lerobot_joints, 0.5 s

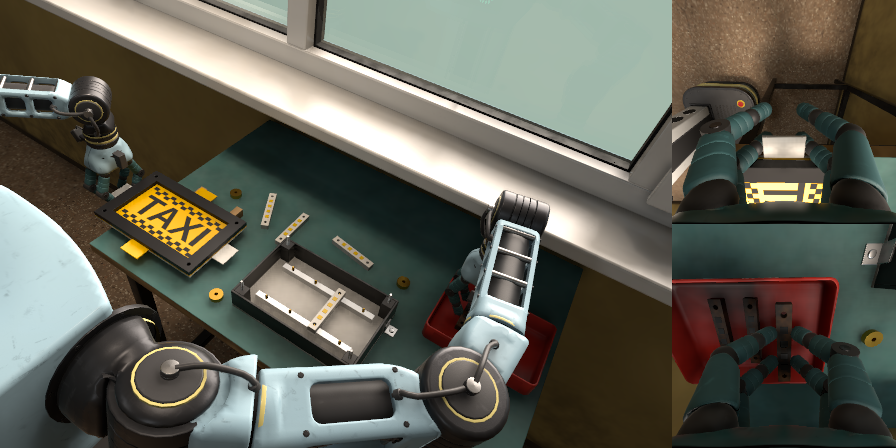R joints 76 55 -72 67 -100 93 100, 553 -415 58, 0 0 -100, 0 100 0, 13, tips 19 -14 131, 19 15 131, -19 15 131, -19 -14 132. L joints 73 78 -85 120 -98 82 43, 395 318 14, 0 0 -100, 100 2 0, 25, tips 19 20 131, 19 -20 131, -19 -20 131, -19 21 131. Torso joints 574. Base. Camera -11 -420 731, 62 32 -72, 55 -83 10
{"right_j1.pos": 76.0, "right_j2.pos": 54.5, "right_j3.pos": -71.6, "right_j4.pos": 66.9, "right_j5.pos": -100.3, "right_j6.pos": 93.2, "right_j7.pos": 100.5, "right_grip.pos": 11, "right_thumb_x.pos": 18.9, "right_thumb_y.pos": -14.3, "right_thumb_z.pos": 131.1, "right_index_x.pos": 18.6, "right_index_y.pos": 14.7, "right_index_z.pos": 131.4, "right_middle_x.pos": -18.6, "right_middle_y.pos": 14.7, "right_middle_z.pos": 131.4, "right_ring_x.pos": -18.6, "right_ring_y.pos": -14.4, "right_ring_z.pos": 131.6, "left_j1.pos": 73.4, "left_j2.pos": 78.2, "left_j3.pos": -84.8, "left_j4.pos": 119.8, "left_j5.pos": -98.4, "left_j6.pos": 82.1, "left_j7.pos": 43.0, "left_grip.pos": 22, "left_thumb_x.pos": 18.8, "left_thumb_y.pos": 20.4, "left_thumb_z.pos": 130.8, "left_index_x.pos": 18.6, "left_index_y.pos": -20.4, "left_index_z.pos": 130.9, "left_middle_x.pos": -18.6, "left_middle_y.pos": -20.3, "left_middle_z.pos": 131.0, "left_ring_x.pos": -18.6, "left_ring_y.pos": 20.7, "left_ring_z.pos": 131.2, "t1.pos": 574.3, "forward.pos": 0.0, "left.pos": 0.0, "turn_left.pos": 0.0}

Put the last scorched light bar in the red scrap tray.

{"right_j1.pos": 72.3, "right_j2.pos": 53.8, "right_j3.pos": -72.3, "right_j4.pos": 65.5, "right_j5.pos": -100.9, "right_j6.pos": 88.6, "right_j7.pos": 100.0, "right_grip.pos": 0, "right_thumb_x.pos": 17.9, "right_thumb_y.pos": -12.3, "right_thumb_z.pos": 130.1, "right_index_x.pos": 18.6, "right_index_y.pos": 10.7, "right_index_z.pos": 130.3, "right_middle_x.pos": -18.6, "right_middle_y.pos": 10.9, "right_middle_z.pos": 129.4, "right_ring_x.pos": -18.6, "right_ring_y.pos": -10.4, "right_ring_z.pos": 129.7, "left_j1.pos": 73.4, "left_j2.pos": 78.2, "left_j3.pos": -84.8, "left_j4.pos": 119.9, "left_j5.pos": -98.4, "left_j6.pos": 82.1, "left_j7.pos": 43.0, "left_grip.pos": 22, "left_thumb_x.pos": 18.8, "left_thumb_y.pos": 20.6, "left_thumb_z.pos": 130.8, "left_index_x.pos": 18.6, "left_index_y.pos": -20.7, "left_index_z.pos": 130.9, "left_middle_x.pos": -18.6, "left_middle_y.pos": -15.7, "left_middle_z.pos": 129.5, "left_ring_x.pos": -18.6, "left_ring_y.pos": 15.1, "left_ring_z.pos": 129.7, "t1.pos": 574.4, "forward.pos": 0.0, "left.pos": -0.1, "turn_left.pos": 0.0}
